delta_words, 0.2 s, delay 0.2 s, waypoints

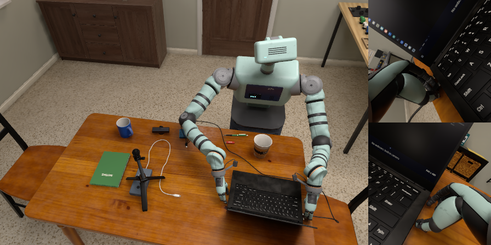R 153 1138 671, 33 94 -9, -25 0 -97, 22, tips 13 15 105, 13 63 105, 5 37 62. L 493 1138 578, 11 99 -8, 29 4 96, 7, tips 13 -29 104, 18 -48 105, 4 -48 105. Base. Camera 1151, -3 69 72, 100 4 0

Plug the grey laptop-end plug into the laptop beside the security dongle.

R left 1 near 1 close 1t500500500i499500500m500500500 L up 2 tipaway 0 close 7t502482493i499510497m500509496 B500501500
